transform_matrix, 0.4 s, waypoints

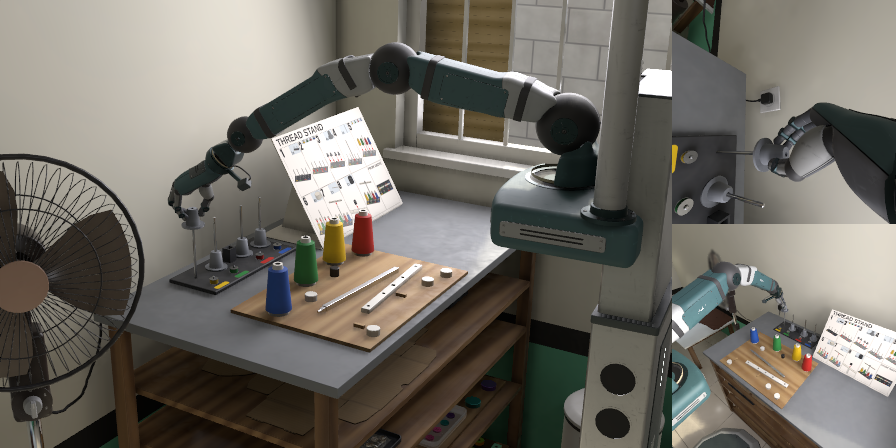R 845 96 172, 28 -35 -89, 79 62 1, 20, tips 14 29 124, 24 63 125, 6 64 125. Base. Camera -328 1674 846, 43 -84 -34, -89 -46 0
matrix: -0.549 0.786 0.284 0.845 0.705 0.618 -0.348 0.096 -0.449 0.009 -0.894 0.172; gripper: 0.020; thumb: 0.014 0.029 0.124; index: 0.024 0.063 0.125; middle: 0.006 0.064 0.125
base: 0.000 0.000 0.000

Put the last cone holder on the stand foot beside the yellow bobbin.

matrix: -0.548 0.787 0.282 0.845 0.707 0.616 -0.347 0.096 -0.447 0.009 -0.895 0.112; gripper: 0.005; thumb: 0.015 0.040 0.121; index: 0.023 0.060 0.124; middle: 0.006 0.057 0.122
